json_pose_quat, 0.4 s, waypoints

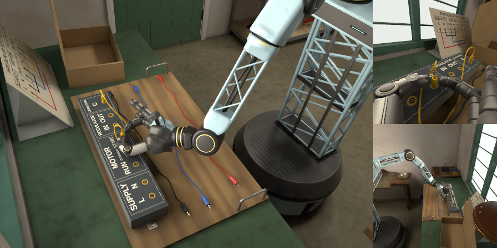R 965 -10 80, 67 -69 -25, -71 -70 3, 16, tips 0 -21 158, 30 117 164, 0 19 159, -30 117 163. Camera 1213 660 847, -42 -57 -71, -84 53 7
{"arm": {"position": [0.965, -0.010, 0.080], "rotation": [0.247, 0.734, -0.297, 0.559], "gripper": 0.016, "thumb": [0.000, -0.021, 0.158], "index": [0.030, 0.117, 0.164], "middle": [0.000, 0.019, 0.159], "ring": [-0.030, 0.117, 0.163]}}

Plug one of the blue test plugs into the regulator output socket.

{"arm": {"position": [0.964, -0.010, 0.082], "gripper": 0.023, "thumb": [0.000, -0.024, 0.158], "index": [0.030, 0.125, 0.157], "middle": [0.000, 0.022, 0.160], "ring": [-0.030, 0.125, 0.157]}}
